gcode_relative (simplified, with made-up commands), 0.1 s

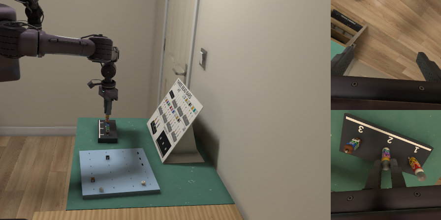R 530 -78 118, 0 0 -100, 4 100 0, 15. L 350 374 319, 0 0 -100, 0 100 0, 110. Base. Camera -267 -1477 764, 59 72 -36, 79 -61 8

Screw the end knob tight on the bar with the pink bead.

T1 G91 G1 X0.2 Y0.4 Z-0.3 A0.0 B0.0 C-0.1 S24.8
